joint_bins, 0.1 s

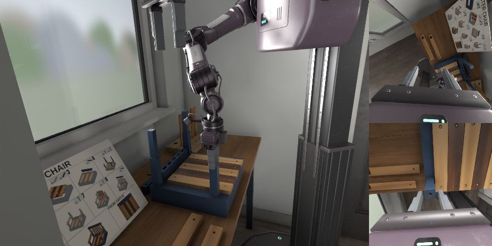R joints 67 1 -111 78 -65 -19 21, 362 51 200, 0 0 -100, -56 -83 0, 40. L joints 135 38 -129 98 -77 32 -13, 503 239 578, 0 -1 -100, 43 -90 1, 63. Torso joints 947. Base. Camera 559 696 546, -15 -95 -29, -98 18 -7

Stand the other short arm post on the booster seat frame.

132 137 129 140 126 128 130 92 128 128 128 128 128 128 128 147 128 128 128 128
